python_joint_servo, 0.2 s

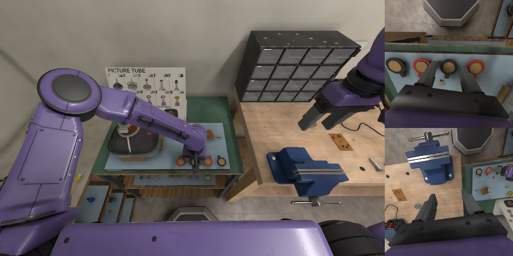R joints 155 83 58 122 -3 -151 102, 351 -348 1098, 0 0 -100, -3 100 0, 60. L joints 113 4 51 107 -59 -57 94, 377 -15 786, 0 0 -100, 17 99 0, 56. Torso joints 695. Base. Camera 123 -1 1401, 58 -1 -81, -1 -100 0
right.servo_j([2.712, 1.446, 1.014, 2.126, -0.050, -2.627, 1.787])
right.gripper.move(0.060)
left.servo_j([1.970, 0.071, 0.885, 1.870, -1.026, -1.002, 1.648])
left.gripper.move(0.056)
torso.move(0.695)
base.move(0.000, 0.000, 0.000)

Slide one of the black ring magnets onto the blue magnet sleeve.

right.servo_j([2.713, 1.446, 1.014, 2.127, -0.049, -2.627, 1.788])
left.servo_j([1.958, 0.062, 0.871, 1.864, -1.045, -0.983, 1.651])
